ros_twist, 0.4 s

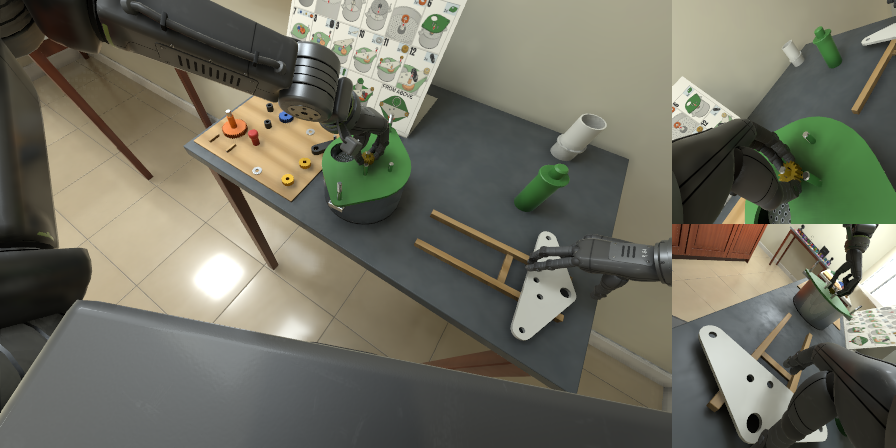R 328 -340 49, 0 0 -100, 38 92 0, 81, tips 12 -11 103, 20 90 104, 6 89 105, -8 34 55, -18 33 50. L 483 16 113, 2 -2 -100, -72 70 -3, 17, tips 13 -25 104, 20 -54 105, 5 -55 105, -9 -36 47, -18 -35 42. Base. Head 10 60. Camera 118 10 487, 49 9 -87, 17 -98 0

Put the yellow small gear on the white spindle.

right_twist: {linear: {x: 0.000, y: 0.000, z: 0.000}, angular: {x: 0.00, y: 0.00, z: 0.00}}
right_gripper: {position: 0.081}
right_thumb: {thumb_x: 0.000, thumb_y: 0.000, thumb_z: 0.000}
right_index: {index_x: 0.000, index_y: 0.000, index_z: 0.000}
right_middle: {middle_x: 0.000, middle_y: 0.000, middle_z: 0.000}
right_ring: {ring_x: 0.000, ring_y: 0.000, ring_z: 0.000}
right_little: {little_x: 0.000, little_y: 0.000, little_z: 0.000}
left_twist: {linear: {x: 0.000, y: -0.001, z: -0.002}, angular: {x: 0.00, y: 0.00, z: 0.00}}
left_gripper: {position: 0.002}
left_thumb: {thumb_x: 0.000, thumb_y: 0.000, thumb_z: 0.000}
left_index: {index_x: 0.000, index_y: 0.000, index_z: 0.000}
left_middle: {middle_x: 0.000, middle_y: 0.000, middle_z: 0.000}
left_ring: {ring_x: 0.000, ring_y: 0.000, ring_z: 0.000}
left_little: {little_x: 0.000, little_y: 0.000, little_z: 0.000}
cmd_vel: {linear: {x: 0.000, y: 0.000}, angular: {z: 0.000}}
head: {pan: 0.00, tilt: 0.00}
